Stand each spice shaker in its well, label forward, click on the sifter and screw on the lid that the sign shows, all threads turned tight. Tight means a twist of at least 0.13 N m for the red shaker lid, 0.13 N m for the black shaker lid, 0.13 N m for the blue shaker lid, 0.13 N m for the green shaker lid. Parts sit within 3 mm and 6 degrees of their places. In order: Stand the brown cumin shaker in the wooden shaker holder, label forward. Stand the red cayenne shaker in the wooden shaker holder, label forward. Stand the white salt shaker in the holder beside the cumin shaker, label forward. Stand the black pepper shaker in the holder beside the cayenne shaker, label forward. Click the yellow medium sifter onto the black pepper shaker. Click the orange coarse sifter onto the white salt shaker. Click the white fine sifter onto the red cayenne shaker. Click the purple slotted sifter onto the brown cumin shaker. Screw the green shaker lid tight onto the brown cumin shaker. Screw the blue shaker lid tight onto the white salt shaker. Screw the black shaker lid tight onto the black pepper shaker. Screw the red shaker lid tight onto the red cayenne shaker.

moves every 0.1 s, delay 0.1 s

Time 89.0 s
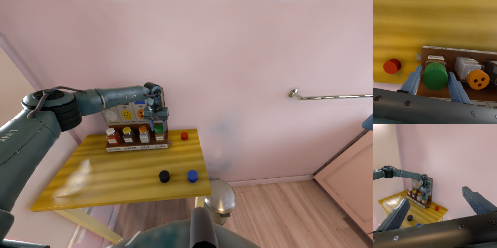C538 R568520290434508575571472565110e612591252 L465610374499600499400499498052e423541315

L500500500500451500500e501496500
L500499500500452500500
L500499500500455500500
L500500500501469500500
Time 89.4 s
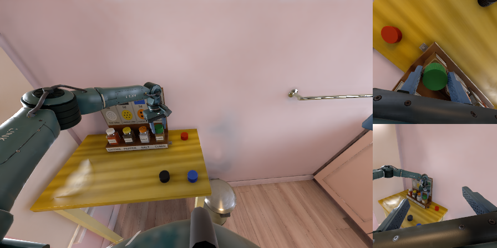C538 R568520290434508575571472565110e612591252 L465610374499600499426498433052e423540315

L500500500501489500490
L499500501500516500500
L500500501500537500500
L500500500500547500496
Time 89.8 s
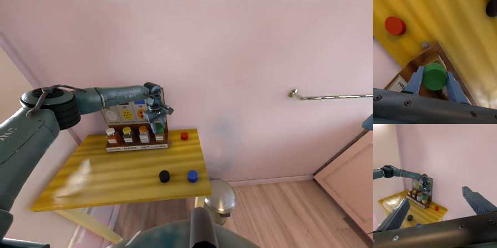C538 R568520290434508575571472565110e612591252 L465610374499600499426499432044e423540315

L500500500500549500500
L500500500500549500500
L500500500500548500500
L500500500500549500500e501500501
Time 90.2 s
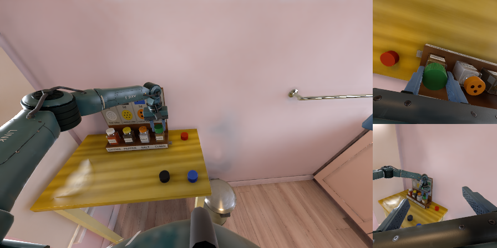C538 R568520290434508575571472565110e612591252 L465610374499600500400499498044e422541314

L501500500500545500500
L501500500500531500500
L501500500500514500500
hold
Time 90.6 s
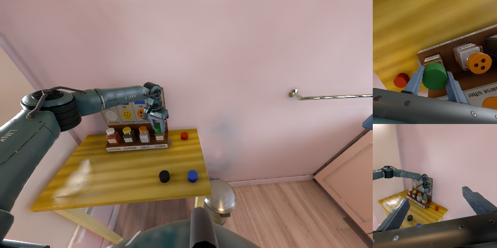C538 R568520290434508575571472565110e612591252 L465610374498600500413499550044e422541314

L501500500500501499500
hold
L500500500
L500500500500500500510
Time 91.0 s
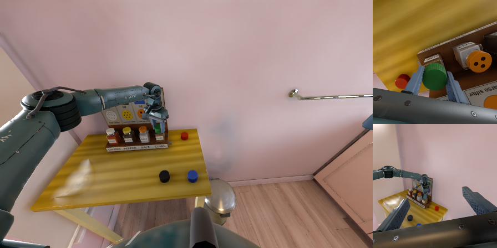C538 R568520290434508575571472565110e612591252 L465610374499600500414499551044e422541314

L500500500500498500507
L500500500500493500500
L500500500500479500500
L500500500500465500500
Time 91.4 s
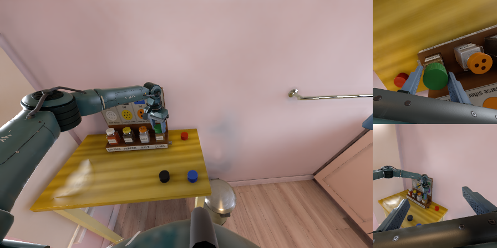C538 R568520290434508575571472565110e612591252 L465610374499600500410499544051e422541314

L500500500500456500500
L500500500500452500500
L500500500500452500500e501496500
L500500500500452500500
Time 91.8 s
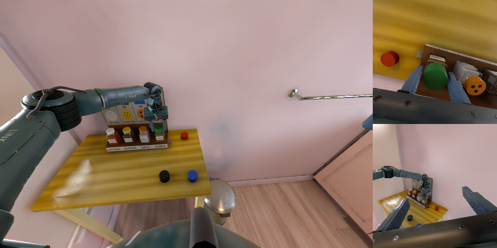C538 R568520290434508575571472565110e612591252 L465610374499600500402499480051e422541315

L500500500500451500500
L500500500500454500500
L500499500500469500500
L500500500500489500491
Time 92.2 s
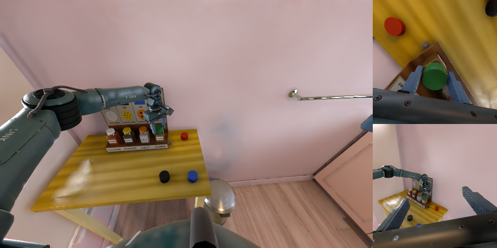C538 R568520290434508575571472565110e611592252 L465611374499600499436499423051e423540315

L500500500500516500500
L500500500500538500500
L500500500500547499496
L500500500500548499500
